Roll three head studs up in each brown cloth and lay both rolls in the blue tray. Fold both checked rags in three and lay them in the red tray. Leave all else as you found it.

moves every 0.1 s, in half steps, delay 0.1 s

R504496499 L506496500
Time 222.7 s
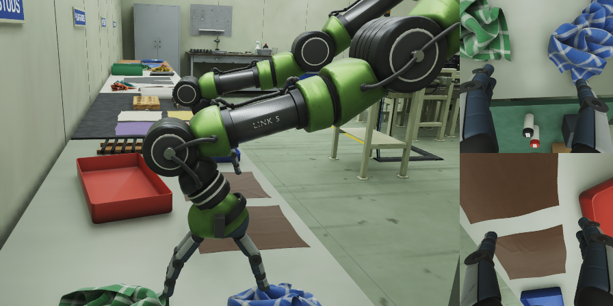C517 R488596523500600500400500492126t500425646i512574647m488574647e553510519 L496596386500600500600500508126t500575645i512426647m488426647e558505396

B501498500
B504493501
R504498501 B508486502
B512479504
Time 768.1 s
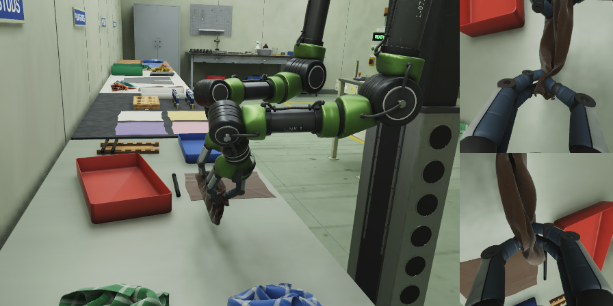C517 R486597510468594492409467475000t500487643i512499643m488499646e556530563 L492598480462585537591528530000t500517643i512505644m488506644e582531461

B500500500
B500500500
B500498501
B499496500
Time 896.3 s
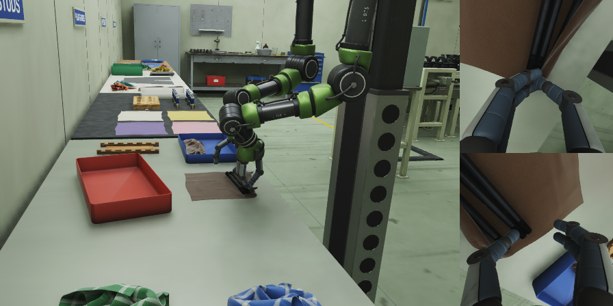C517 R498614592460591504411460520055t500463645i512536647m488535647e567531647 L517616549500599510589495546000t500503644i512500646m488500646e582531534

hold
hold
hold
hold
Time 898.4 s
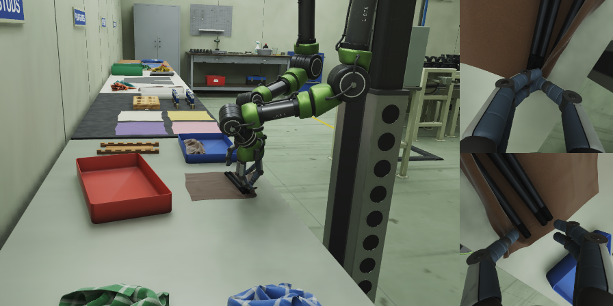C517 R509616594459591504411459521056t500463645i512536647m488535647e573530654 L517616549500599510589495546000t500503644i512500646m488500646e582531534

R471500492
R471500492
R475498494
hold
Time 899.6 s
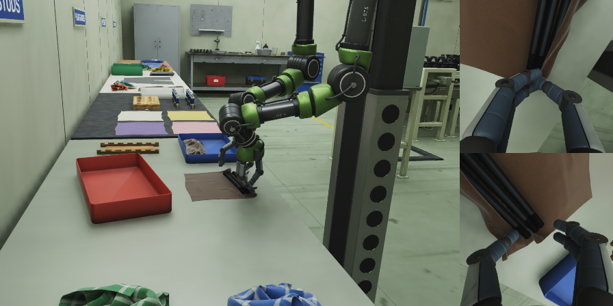C517 R503617592459591504411459521055t500463645i512536647m488535647e570531649 L517616549500599510589495546000t500503644i512500646m488500646e582531534

R511488504t500512500i500488500m500488500
R515486505t500512500i500487500m500487500
R518486504500498500500t500498500i500487500m500487500
R520490502501496498500i500487500m500488500
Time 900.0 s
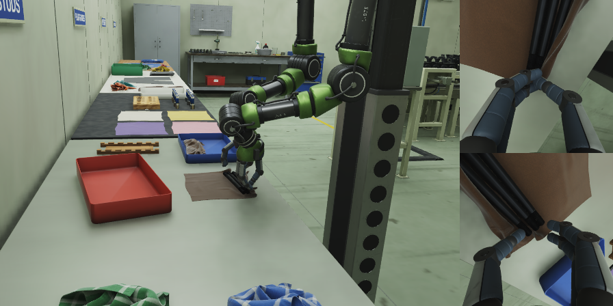C517 R504615593459591504411459521029t500476646i512522647m488521647e571530651 L517616549500599510589495546000t500503644i512500646m488500646e582531534

R522494503501492496500t500507498i500496498m500496498
R524498504500490494500t500505499i500496499m500496499
R525498502500488494500t500512500i500497500m500497500
R525498502500488494500t500510501
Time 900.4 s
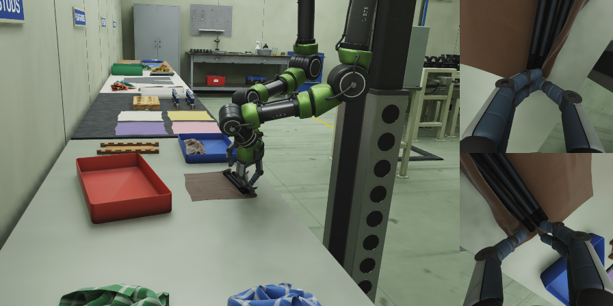C517 R507614593460592503410461518019t500478645i512514646m488514646e572530652 L517616549500599510589495546000t500503644i512500646m488500646e582531534

R523498501501488492500t500503499i500497499m500497499
R520500502501488492500t500511495i500489496m500489496
R518502502501488492500t500502499i500499499m500498499
R516504501500490494500t500509497i500495498m500495498
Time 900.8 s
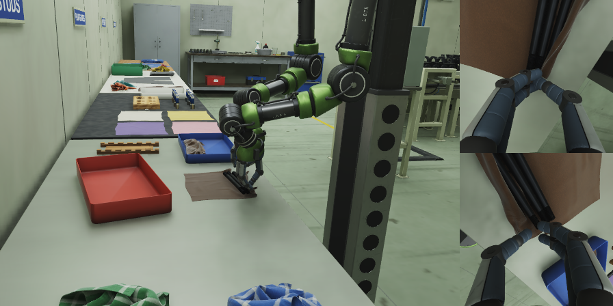C517 R510614593464593500407465511001t500488643i512506645m488506645e573530653 L517616549500599510589495546000t500503644i512500646m488500646e582531534

R516508503499492496500t500512495i500492496m500492496
R514512502501492496500t500514494i500490496m500490496
R511516504501492496500t500494504i500507503m500507503
R508518503501494496500
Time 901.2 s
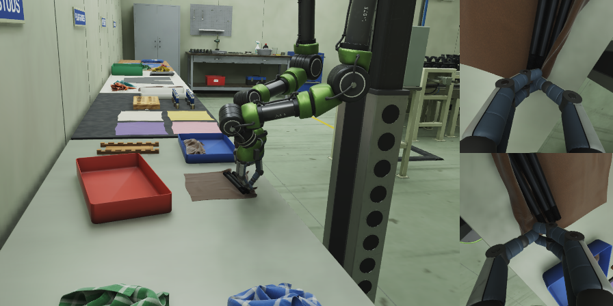C517 R512615594467594499406467507000t500496640i512503643m488503643e573530653 L517616549500599510589495546000t500503644i512500646m488500646e582531534

R504518501t500493504
R502516501
R500514500
R500510500
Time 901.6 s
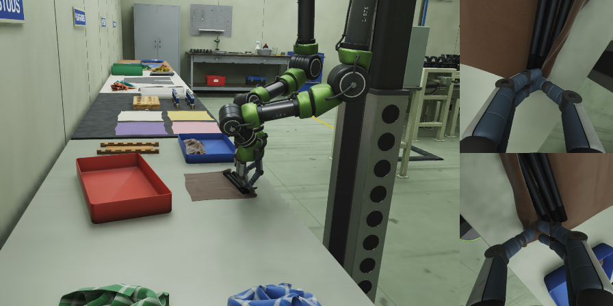C517 R513618594469595498405469504005t500488645i512511646m488510646e572530652 L517616549500599510589495546000t500503644i512500646m488500646e582531534

R502508501
hold
hold
hold
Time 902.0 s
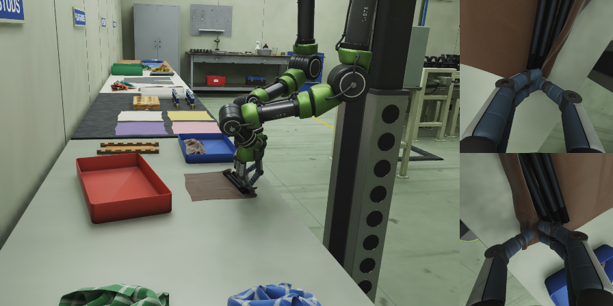C517 R513620594469595498405469504005t500488645i512511646m488510646e572530652 L517616549500599510589495546000t500503644i512500646m488500646e582531534

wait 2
R502500501
R502502501
R502504501
hold
R502504501
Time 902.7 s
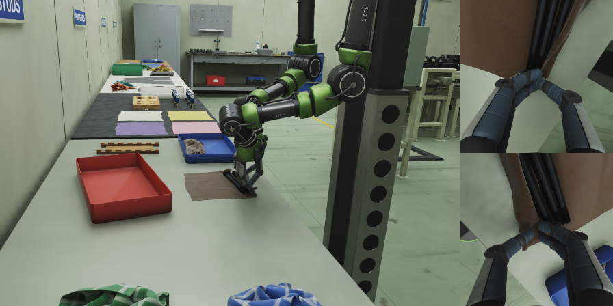C517 R513620594469595498405469504005t500488645i512511646m488510646e572530652 L517616549500599510589495546000t500503644i512500646m488500646e582531534

hold
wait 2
R502502501499500497500t500489501i500509500m500509500
R503500503499500491500t500478500i500517500m500517500
R504502506498500487500t500475500
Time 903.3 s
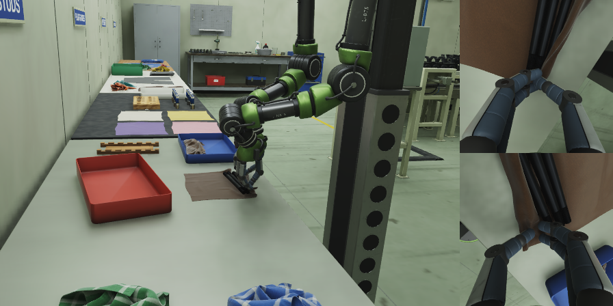C517 R513620594469595498405469504011t500486644i512514646m488515646e571530651 L517616549500599510589495546000t500503644i512500646m488500646e582531534

R508502509499500483500t500477500i500514500
R508504509500500481500t500482501i500511501
R510506509500500481500t500486501i500509501
R508504509500500481500t500489502
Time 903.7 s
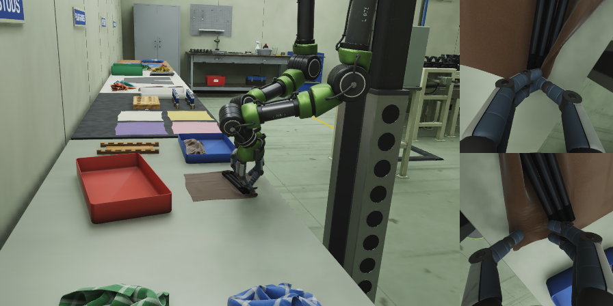C517 R514620594476597497403476504041t500469643i512527646m488527646e571530650 L517616549500599510589495546000t500503644i512500646m488500646e582531534

R510502509499500483500t500492502i500504501
R510502509501500485500t500495502i500502501
R510502509t500497502i500501501
R510500508t500500502i500500501
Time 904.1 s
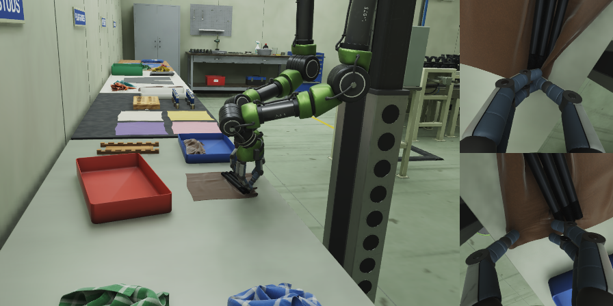C517 R515620595486599497401486505049t500463645i512532646m488527646e569531647 L516616549500599510589495546000t500503644i512500646m488500646e582531534

R510500508t500501502i500498501
R510500508t500502501
Rt500503500i500497499
Rt500503500i500497499
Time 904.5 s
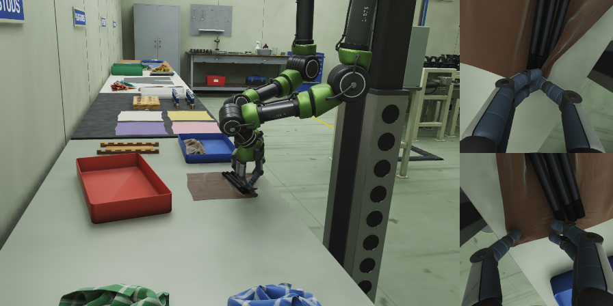C517 R516620596488599497401488505045t500467647i512530648m488527646e569531648 L517616549500599510589495546000t500503644i512500646m488500646e582531534

R503502503t500503500
Rt500503500
hold
Rt500502499
hold
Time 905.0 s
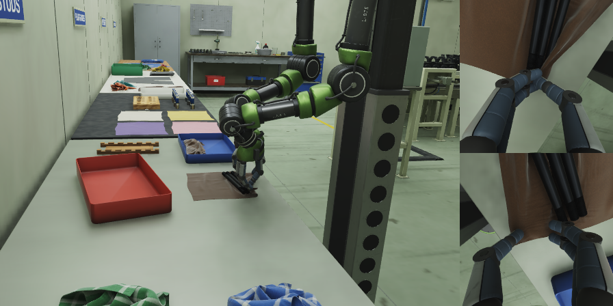C517 R516620597488599497401488504039t500471646i512528647m488527646e570531648 L517616549500599510589495546000t500503644i512500646m488500646e582531534

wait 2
R504494501t500501500
R506490502t500504499i500497499m500498499
R508488501501500498500t500501500i500498500m500499500
R513488500499502496500t500503499i500497500m500498500
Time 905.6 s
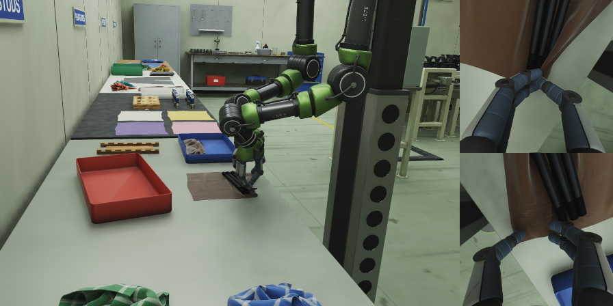C517 R517619597488599497401488504035t500474645i512527646m488526646e570531648 L517616549500599510589495546000t500503644i512500646m488500646e582531534

R521492494501506492500t500499501i500500501m500500501
R527496490502510488500t500499500
R530498485503512484500
R530500485504512482500t500499500
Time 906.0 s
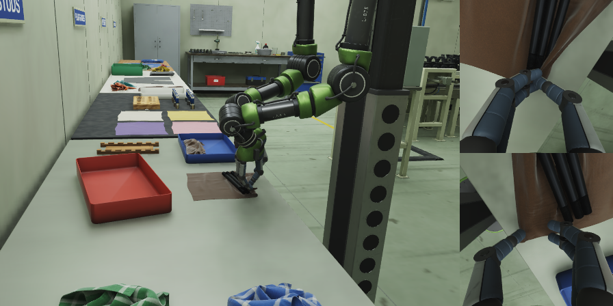C517 R520618596493600498401493508036t500473645i512526647m488526647e570531648 L517616549500599510589495546000t500503644i512500646m488500646e582531534

R525504487502510486500
R519508494501506490500
R511508497
R506508500
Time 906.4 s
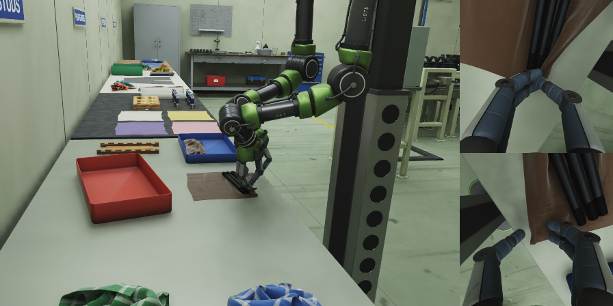C517 R523619594500600500401500513036t500473645i512526647m488526647e568531647 L517616549500599510589495546000t500503644i512500646m488500646e582531534

R504506501
hold
R502502501
hold
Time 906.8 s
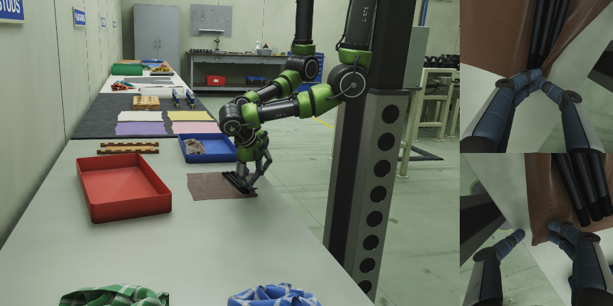C517 R524620594500600500401500513036t500473645i512526647m488526647e568531647 L517616549500599510589495546000t500503644i512500646m488500646e582531534

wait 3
R502502501
R502504501
R502506501
R502508501
R502508501
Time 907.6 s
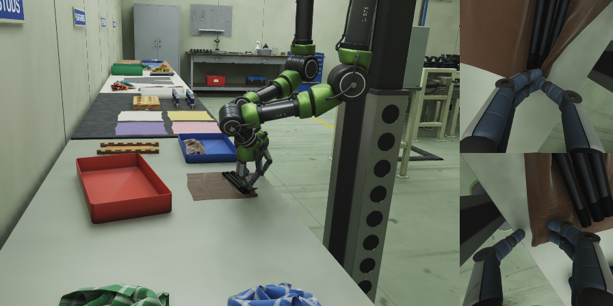C517 R524621594500600500401500513036t500473645i512526647m488526647e568531647 L517616549500599510589495546000t500503644i512500646m488500646e582531534

R502508501
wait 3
R502496501i500501500
R502492501501502498500
R497490501
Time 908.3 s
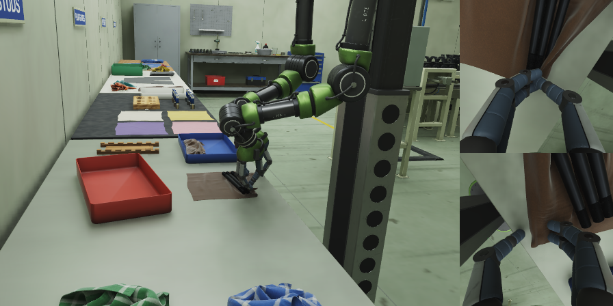C517 R524621594500600500401500513036t500473645i512526647m488526647e568531647 L517616549500599510589495546000t500503644i512500646m488500646e582531534

R493492502
R491498503
R491504503
R493506502
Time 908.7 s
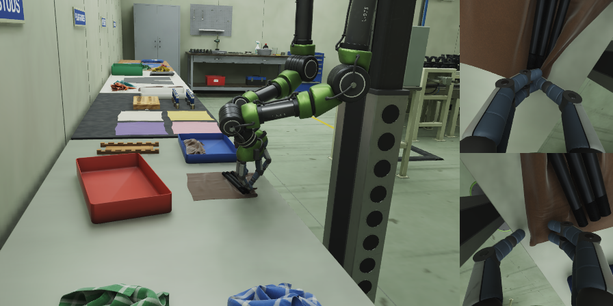C517 R522620595500600500401500514036t500473645i512526647m488526647e567531646 L517616549500599510589495546000t500503644i512500646m488500646e582531534

hold
hold
hold
R502500501
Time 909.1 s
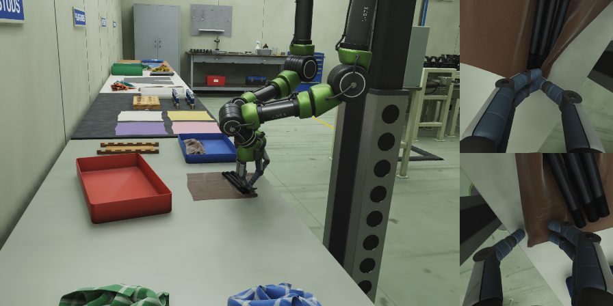C517 R521621595500600500401500514036t500473645i512526647m488526647e567531646 L517616549500599510589495546000t500503644i512500646m488500646e582531534

hold
hold
R502502501
R502504501
R502506501m500500499
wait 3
Ri500500501m500500501
hold
hold
R502506501t500505500i500495500m500496500
R499506502
R497504501t500505500m500496500
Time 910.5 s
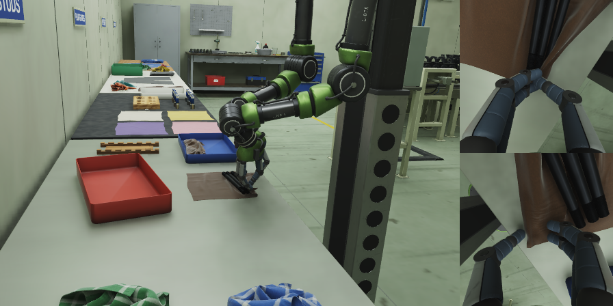C517 R521621595500600500401500514030t500475645i512523646m488523646e566531646 L517616549500599510589495546000t500503644i512500646m488500646e582531534

R495504503t500505500i500496500m500496500
R493504502t500505500i500496500
R492504504t500505500i500496500m500496500
R492506504t500505500i500496500
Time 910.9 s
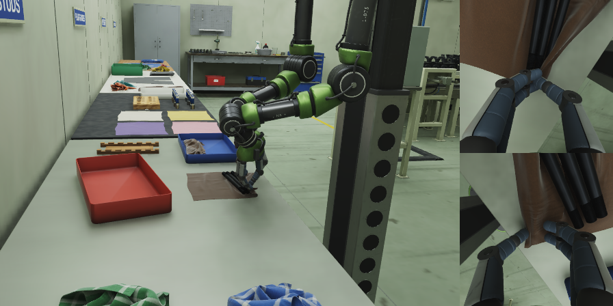C517 R520621595501600500401501514021t500480645i512518646m488519646e566531645 L517616549500599510589495546000t500503644i512500646m488500646e582531534

R492504504t500505500i500496501m500497501
R492504504m500497501
R492506504t500504500i500496500m500497500
R493506502t500504500i500496500m500496500
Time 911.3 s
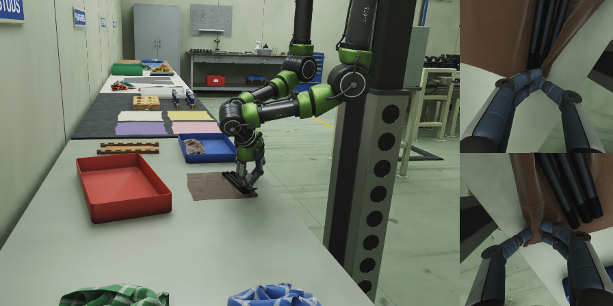C517 R519621595500600500401501513012t500484645i512514646m488514646e565531644 L517616549500599510589495546000t500503644i512500646m488500646e582531534

R493506502t500504500i500496500
R491506501t500504501i500496501m500497501
R491504503t500504501i500496501m500497501
Rt500505500i500496500m500496500
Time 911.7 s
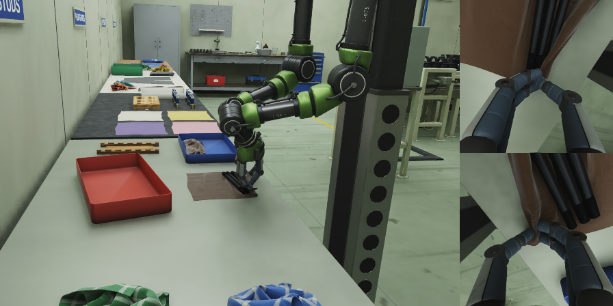C517 R518621595501600500401501513004t500488646i512509646m488510646e564531644 L517616549500599510589495546000t500503644i512500646m488500646e582531534

R495506503t500506500i500495500m500495500
Rt500506500i500495500m500495500
Rt500505500i500495500m500496500
R499506502t500506500i500495500m500495500
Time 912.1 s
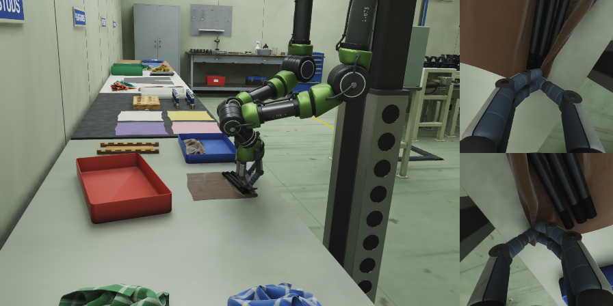C517 R517621595501600500401501513000t500492646i512505647m488506647e564531643 L517616549500599510589495546000t500503644i512500646m488500646e582531534

R499506502t500503499i500497499m500497500
R499506502t500511495i500491496m500492497
Rt500520489i500484492m500485492
Rt500526485i500480489m500481490
hold
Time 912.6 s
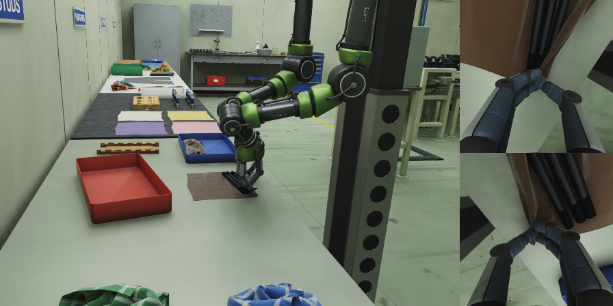C517 R517621595501600500401501513000t500493646i512504647m488504647e564531643 L517616549500599510589495546000t500503644i512500646m488500646e582531534

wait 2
R502500501
R502496501500498500500
R499488502497496501500
R497482501496494501500
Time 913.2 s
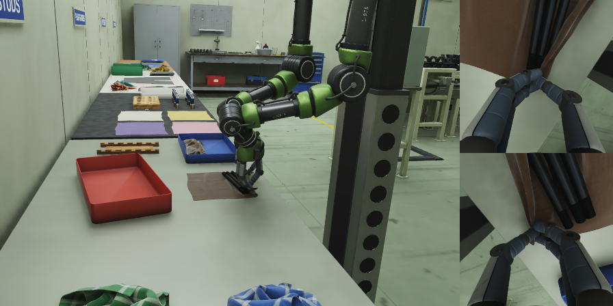C517 R517621595501600500401501513000t500493646i512504647m488504647e564531643 L517616549500599510589495546000t500503644i512500646m488500646e582531534

R496478501495494503500
R496478501
R493478502496496501500
R491480503496496501500
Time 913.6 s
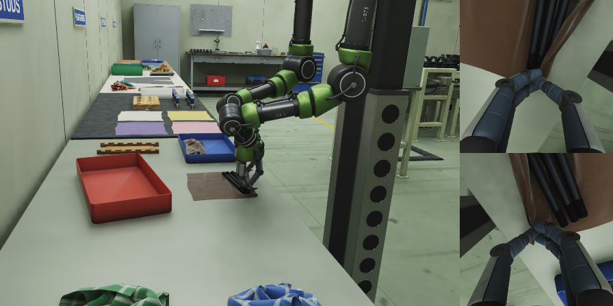C517 R516617595500600497401500510000t500493646i512504647m488504647e565531644 L517616549500599510589495546000t500503644i512500646m488500646e582531534

R487480502
R482482503497498501500
R480484502497498501500
R479486501496498501500 L500500500
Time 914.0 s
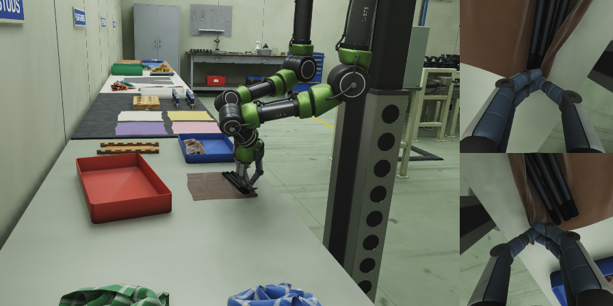C517 R513614596500600495400500509000t500493646i512504647m488504647e565531644 L517616549500599510589495546000t500503644i512500646m488500646e582531534

R479490499 L498500499
R479494499 L494500500499498502500
R477498499 L492500499
R477498499497500501500 L490500499
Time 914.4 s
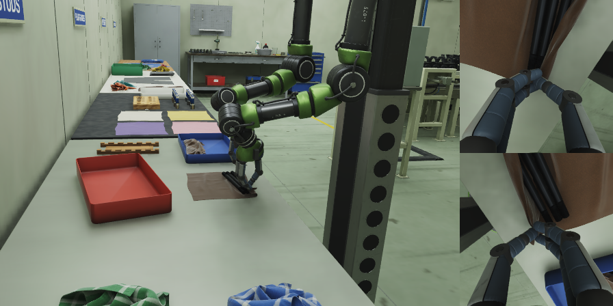C517 R510613595499600494400500508000t500493646i512504647m488504647e563531642 L516616549500600510588496547000t500503644i512500646m488500646e581531534

R477500499 L490498499499498502500
R477498499 L490498499
R475498498 L490498499499498502500
R475498498498500499500 L490500499
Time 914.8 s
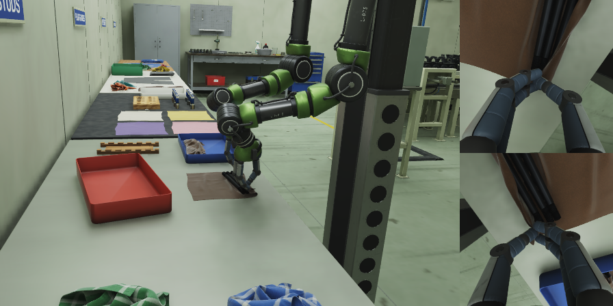C517 R506613595499600493400500508000t500494646i512504647m488504647e561531641 L514616549499600510588496547000t500503644i512500646m488500646e580531534

R478500497 L490500499497498501500
R478502497 L490500499497498503500
R478504497 L490498499
R480506498 L492498499t500502502i500496501m500496501
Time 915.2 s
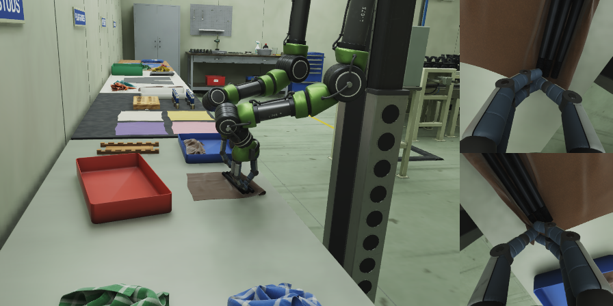C517 R502614594500600492400500508000t500494646i512504647m488504647e557531639 L512616548498600508588498548000t500503644i512500646m488500646e579531534

R480508498 L490498499499498502500
R480510496 L490500499499498502500i500497500
R484510497 L490500499
R488508498 L490500499499498502500
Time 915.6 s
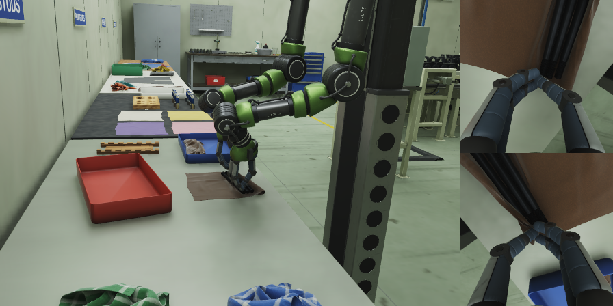C517 R499615594500600492400500508000t500493646i512504647m488504647e555531638 L510616548497600508587499549000t500504646i512496647m488496647e578531534

R492504499 Lt500501500
L498498499499500502500
hold
R502500501
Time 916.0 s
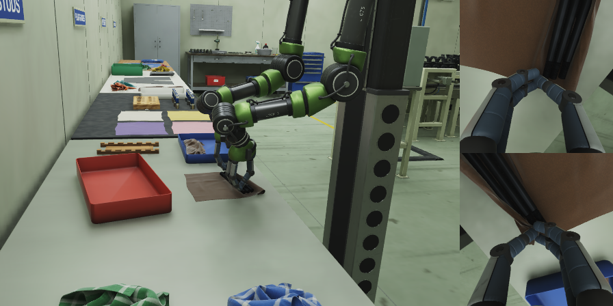C517 R498616594500600492400500508000t500493646i512504647m488504647e553531637 L509616548496600508587500549000t500505645i512496647m488496647e577531534

L502500501t500500499
Lt500500499
Lm500500499
Lt500499500i500501499m500501499
Lt500498500i500502499m500501499
hold
Li500501500
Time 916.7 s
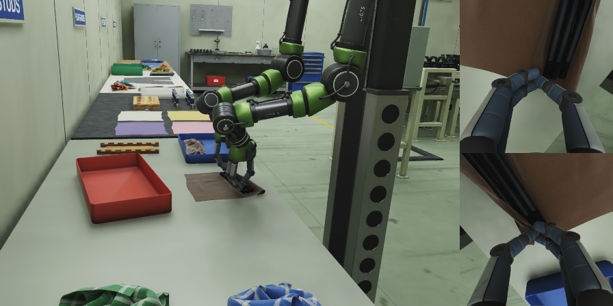C517 R498616594500600492400500508000t500494646i512504647m488504647e553531637 L509616548496600508587500549000t500504645i512496647m488496646e577531534

Lt500499500
hold
Lt500500499m500501500
Lt500500499i500501500
hold
Lt500499500i500501499
Lm500501499
hold
hold
hold
hold
hold
hold
hold
hold
Lm500501500
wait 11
Lt500500499m500500499
hold
Lm500501500
Lt500498500m500501500
L504498501
L508494503498502506500t500501500i500499500m500499500
R502498501497500501500 L515490507494506511500t500506500i500495500m500495500
R504498501497502501500 L523488512490510518500t500509500i500493500m500492500
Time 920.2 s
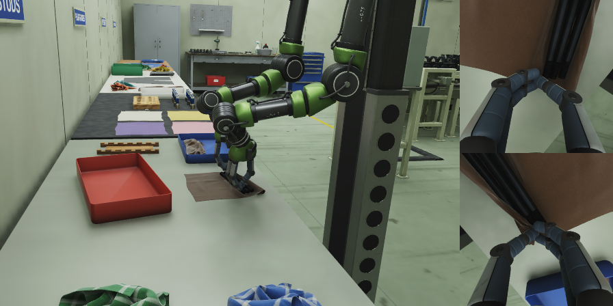C517 R498616594500600492400500508000t500494646i512504647m488504647e553531637 L509616548496600508587500549000t500504645i512496646m488496646e578531534

R506498502 L533486515488514523500t500507501
R506498502497502501500 L539488517487516527500
R506498502496502501500 L541492518487516527500m500499500
R506496502496502501500 L542500518487514525500
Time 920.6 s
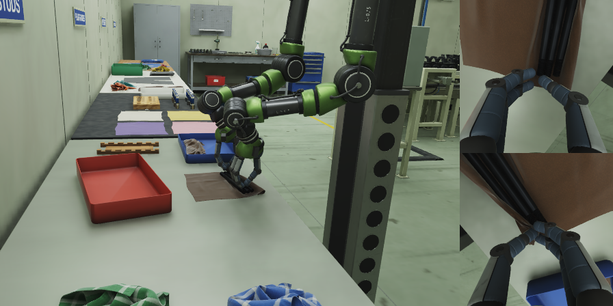C517 R498616594499600491400500509000t500494646i512504647m488504647e554531637 L513614550485599503589512543006t500512645i512490646m488489646e588531533

R504496501496504501500 L540506519489514522500
R504498501 L539512517490512518500
R506498502496502501500 L535514514491510516500
R506498502496502501500 L530514510
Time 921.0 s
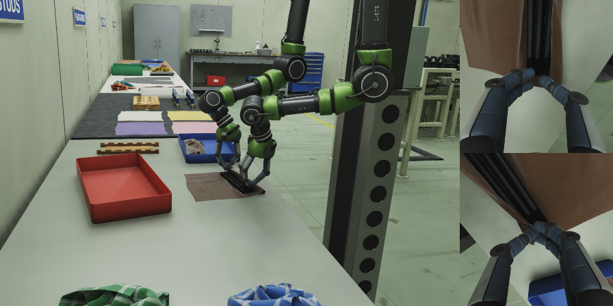C517 R499615594499599488401500511000t500494646i512504647m488504647e555531638 L519615553472596497590527534006t500512645i512489646m488489646e600530530

R508498503 L527512507
R506498502497502501500 L523512506
R506498502497504501500 L520512504
R506496502496504501500 L517512506
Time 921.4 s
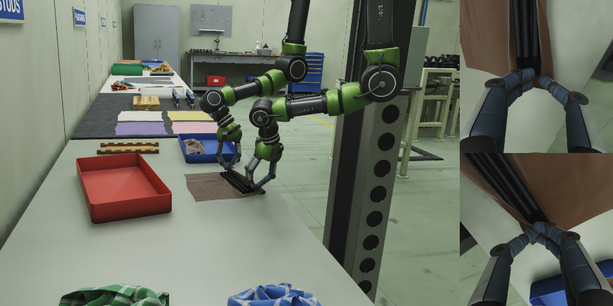C517 R499615594498599487401500511000t500494646i512504647m488504647e556531639 L523617554469595496590531532006t500512645i512489646m488489646e603529529

L515512505
L513510504
R504498501 L510508501
hold
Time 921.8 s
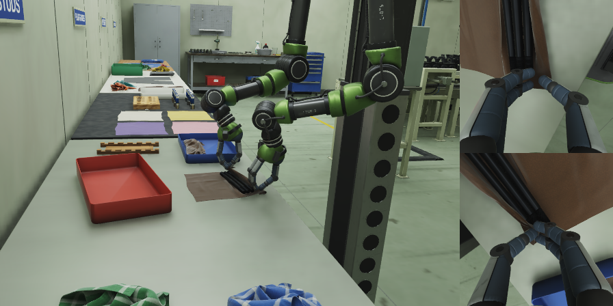C517 R500615594498599485401500513000t500494646i512504647m488504647e557531639 L525619554469595496590531532006t500512645i512489646m488489646e604529528

hold
hold
L502500501
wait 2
L502500501
